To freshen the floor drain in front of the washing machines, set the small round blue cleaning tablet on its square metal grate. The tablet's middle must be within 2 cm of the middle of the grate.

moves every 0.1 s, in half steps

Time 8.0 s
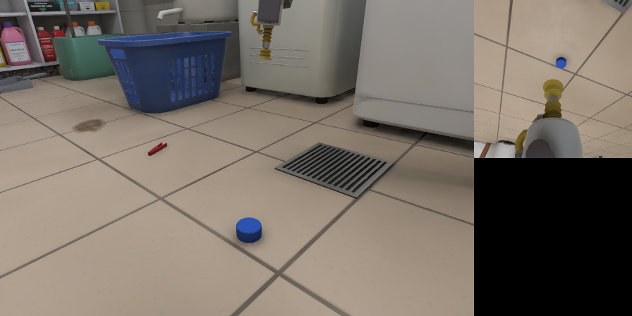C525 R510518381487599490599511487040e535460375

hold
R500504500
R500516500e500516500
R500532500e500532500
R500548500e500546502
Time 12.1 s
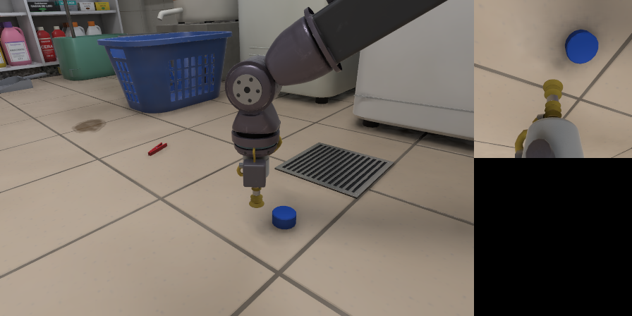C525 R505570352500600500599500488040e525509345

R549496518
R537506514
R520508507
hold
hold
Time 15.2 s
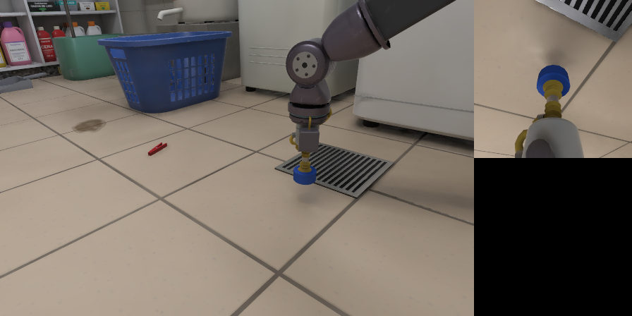C525 R529567375500600500599500488000e548505365

R564500593
R562504589
R562508587
R560512583
R551520574
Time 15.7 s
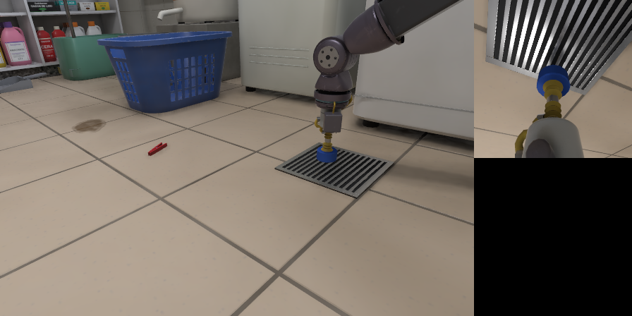C525 R545568398500600500599500488000e562506385

R543528562
R528534541
R517538523
R508534510
R502526504
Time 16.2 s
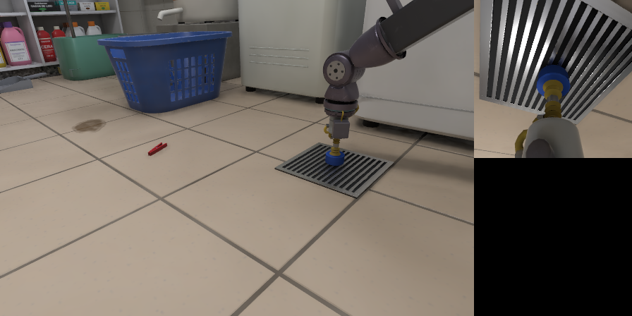C525 R552577408500600500599500488000e567514394

hold
hold
R500504498500500500530
hold
hold
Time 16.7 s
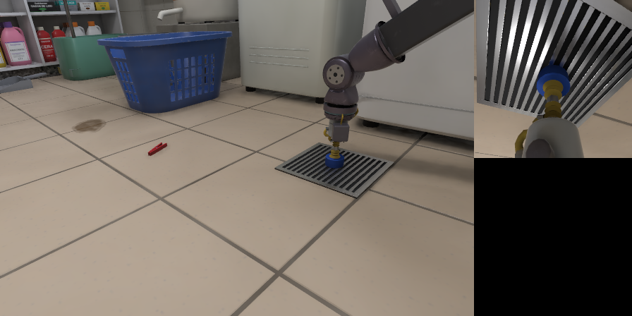C525 R552578408500600500599500488000e567515394

hold
hold
hold
R500500500
R500492500
R500480500
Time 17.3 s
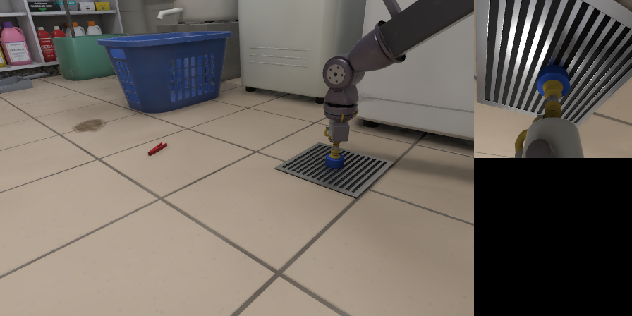C525 R552577408500600500599500488040e567515394

R500462500
R500444500
R500428500
R500418500
R500424500
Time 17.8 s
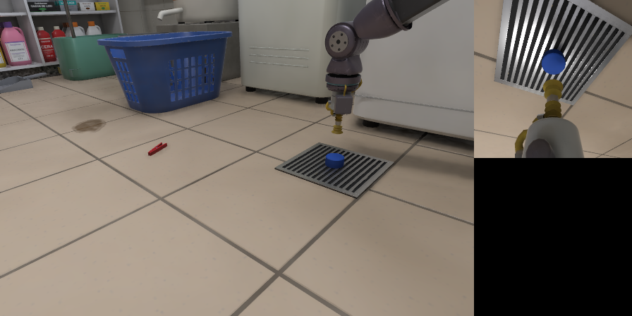C525 R552561408500600500599500488040e568501394

R500442500
R500466500
hold
hold
hold
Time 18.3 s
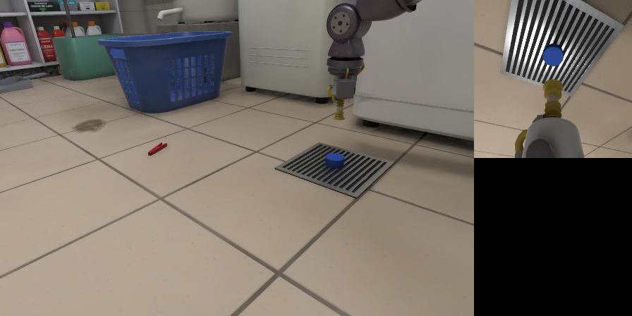C525 R552555408500600500599500488040e568494393

hold
hold
hold
hold
hold
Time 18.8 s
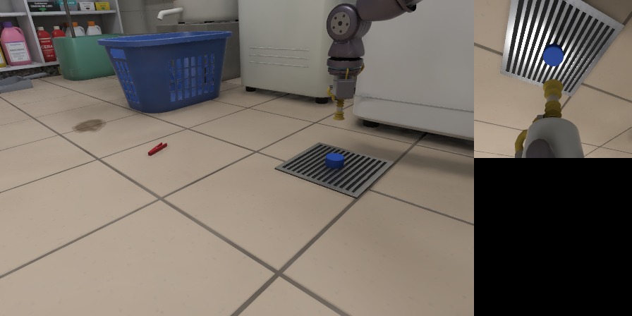C525 R552555408500600500599500488040e568494393

done
